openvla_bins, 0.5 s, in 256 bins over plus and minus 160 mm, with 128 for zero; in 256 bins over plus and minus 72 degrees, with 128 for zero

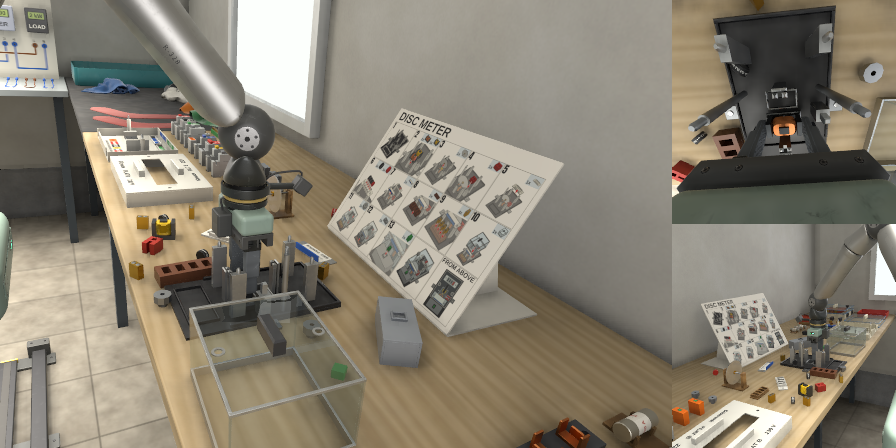R -143 81 746, -9 92 38, 49 37 -79, 49. Base. Camera 414, 10 -92 -38

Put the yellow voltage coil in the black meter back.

128 128 128 128 128 128 149 128 128 128
